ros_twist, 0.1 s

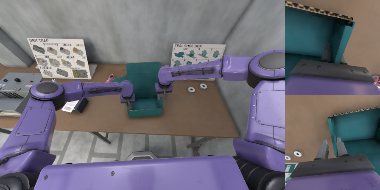R 492 -151 950, 0 -5 -100, -4 100 -5, 30. L 494 81 847, 0 4 -100, -2 100 4, 16. Base. Head -3 56. Camera 117 -3 1536, 56 -3 -83, -5 -100 0

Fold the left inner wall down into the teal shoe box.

right_twist: {linear: {x: 0.000, y: 0.000, z: 0.000}, angular: {x: 0.00, y: 0.00, z: 0.00}}
right_gripper: {position: 0.030}
left_twist: {linear: {x: 0.000, y: 0.000, z: 0.000}, angular: {x: 0.00, y: 0.00, z: 0.00}}
left_gripper: {position: 0.015}
cmd_vel: {linear: {x: 0.000, y: 0.000}, angular: {z: 0.00}}
head: {pan: 0.00, tilt: 0.00}
